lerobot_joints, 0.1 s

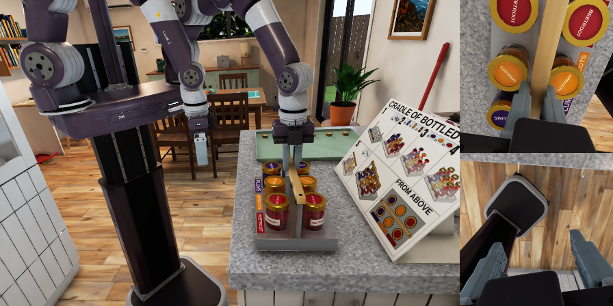R joints -47 14 51 93 0 22 -7, 286 52 173, -1 -1 -100, 81 -59 0, 80. L joints -3 42 29 73 0 36 -47, 518 165 161, 1 0 -100, -77 -64 -1, 17. Torso joints 944. Base. Camera 813 -349 480, -64 63 -43, 72 69 -6
{"right_j1.pos": -46.8, "right_j2.pos": 14.5, "right_j3.pos": 50.6, "right_j4.pos": 93.3, "right_j5.pos": 0.2, "right_j6.pos": 22.2, "right_j7.pos": -7.1, "right_grip.pos": 85, "left_j1.pos": -3.2, "left_j2.pos": 41.8, "left_j3.pos": 29.1, "left_j4.pos": 73.0, "left_j5.pos": -0.3, "left_j6.pos": 35.6, "left_j7.pos": -46.9, "left_grip.pos": 18, "t1.pos": 943.6, "forward.pos": 0.0, "left.pos": 0.0, "turn_left.pos": 0.0}

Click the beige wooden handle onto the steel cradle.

{"right_j1.pos": -46.9, "right_j2.pos": 14.5, "right_j3.pos": 50.6, "right_j4.pos": 93.3, "right_j5.pos": 0.1, "right_j6.pos": 22.2, "right_j7.pos": -7.1, "right_grip.pos": 85, "left_j1.pos": -3.2, "left_j2.pos": 42.2, "left_j3.pos": 29.2, "left_j4.pos": 72.7, "left_j5.pos": -0.2, "left_j6.pos": 35.4, "left_j7.pos": -47.1, "left_grip.pos": 10, "t1.pos": 943.7, "forward.pos": 0.0, "left.pos": 0.1, "turn_left.pos": 0.0}
